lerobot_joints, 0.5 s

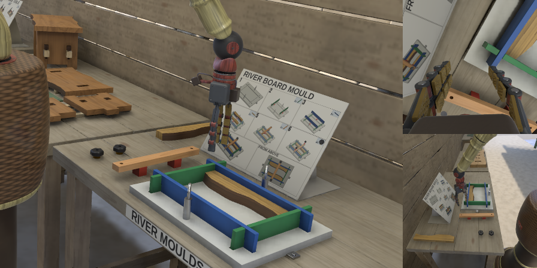R joints 27 38 39 68 0 35 36, 603 -288 944, 0 0 -100, -88 -47 0, 70. Torso joints 419. Base. Camera -473 -1311 1464, 67 67 -32, 73 -67 10
{"j1.pos": 26.7, "j2.pos": 37.5, "j3.pos": 39.0, "j4.pos": 68.3, "j5.pos": -0.3, "j6.pos": 34.9, "j7.pos": 35.5, "grip.pos": 53, "t1.pos": 419.0, "forward.pos": 0.0, "left.pos": 0.0, "turn_left.pos": 0.0}

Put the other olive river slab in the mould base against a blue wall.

{"j1.pos": 16.2, "j2.pos": 37.3, "j3.pos": 38.8, "j4.pos": 68.6, "j5.pos": 0.3, "j6.pos": 34.9, "j7.pos": 24.6, "grip.pos": 53, "t1.pos": 419.0, "forward.pos": 0.0, "left.pos": 0.1, "turn_left.pos": 0.0}
